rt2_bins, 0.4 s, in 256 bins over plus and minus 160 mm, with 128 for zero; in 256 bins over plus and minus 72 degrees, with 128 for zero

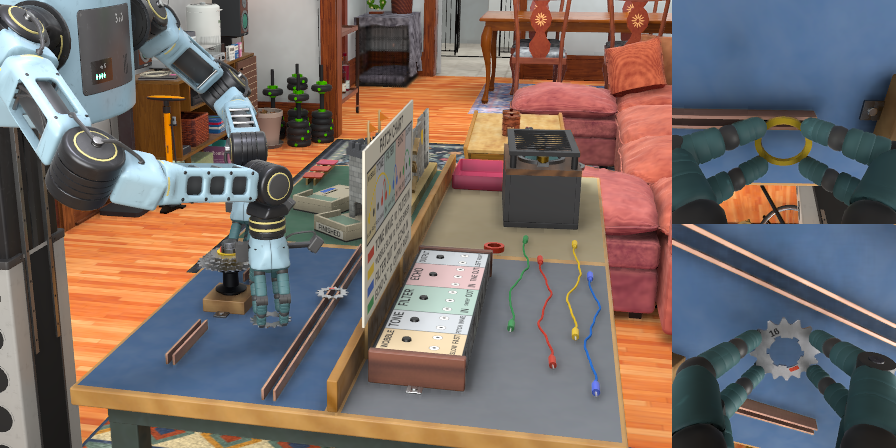R 451 -146 878, 1 0 -100, 41 -91 0, 40, tips 19 -27 131, 19 30 132, -19 29 131, -19 -27 131. L 319 162 862, 0 1 -100, 0 -100 -1, 24, tips 19 20 109, 19 -20 109, -19 -21 109, -19 20 109. Base. Camera 899 -1581 1482, -22 93 -29, 97 23 -1

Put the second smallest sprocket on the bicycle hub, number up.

0 124 134 136 128 128 123 197 128 128 128 128 128 128 128 128 128 128 128 128 128 128 128 128 128 128 235 128 128 128 128 128 128 128 128 128 128 128 128 128 128 128
